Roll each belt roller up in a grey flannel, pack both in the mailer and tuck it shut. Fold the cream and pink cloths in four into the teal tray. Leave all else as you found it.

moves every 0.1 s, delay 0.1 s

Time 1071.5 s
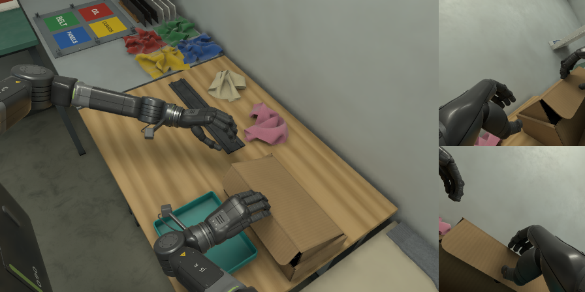C549 R521680356568560543551420531038t515521624i521573626m504574625r487574622l472576609e519634272 L504675405569567471430572500038t515480624i521427625m504427625r488426622l473424609e381639419

hold
Rt500499501
hold
hold
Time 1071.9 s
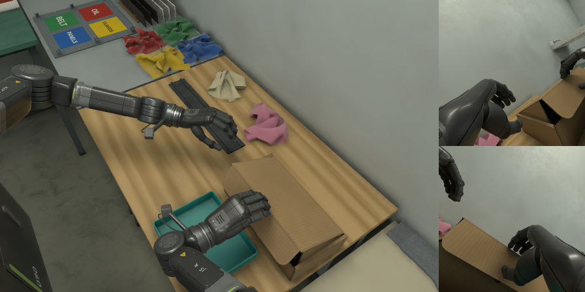C549 R521679356568560543551420531037t515521624i521573626m504574625r487574622l472576609e519634272 L504675405569567471430572500038t515480624i521427625m504427625r488426622l473424609e381639419

hold
hold
hold
hold
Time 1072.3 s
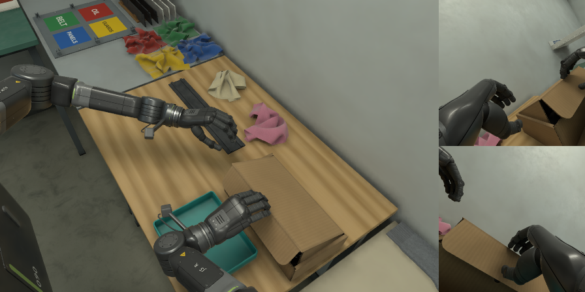C549 R521679356568560543551420531037t515521624i521573626m504574625r487574622l472576609e519634272 L504675405569567471430572500038t515480624i521427625m504427625r488426622l473424609e381639419

hold
Rt501498500
hold
hold
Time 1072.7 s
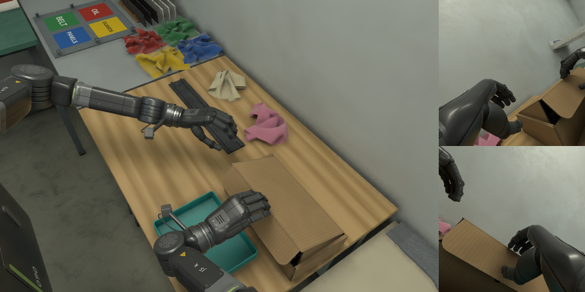C549 R521679356568560543551420531038t515521624i521573626m504574625r487574622l472576609e519634272 L504675405569567471430572500038t515480624i521427625m504427625r488426622l473424609e381639419

hold
Rt500498501
hold
hold
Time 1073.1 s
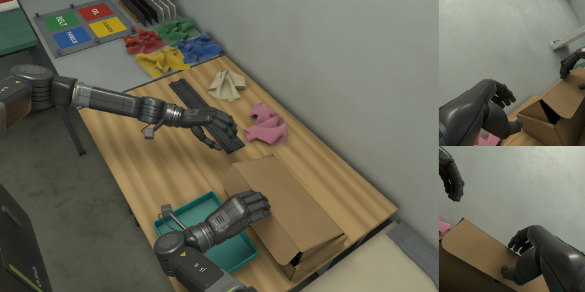C549 R521680356568560543551420531038t515520625i521573626m504574625r487574622l472576609e519634272 L504675405569567471430572500038t515480624i521427625m504427625r488426622l473424609e381639419

hold
Rt500499500
hold
hold
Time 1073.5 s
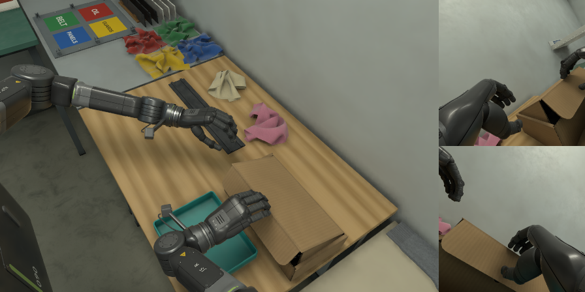C549 R521680356568560543551420531038t515520625i521573626m504574625r487574622l472576609e519634272 L504675405569567471430572500038t515480624i521427625m504427625r488426622l473424609e381639419

hold
hold
Rt500500499
hold
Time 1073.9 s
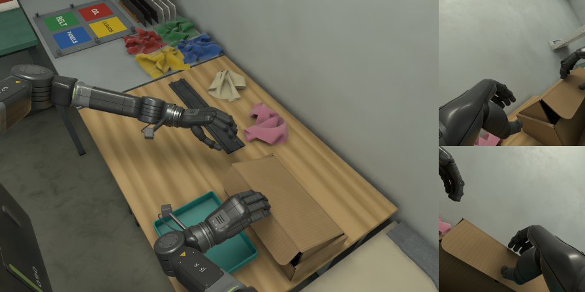C549 R521680356568560543551420531038t515520625i521573626m504574625r487574622l472576609e519634272 L504675405569567471430572500038t515480624i521427625m504427625r488426622l473424609e381639419

hold
hold
hold
hold
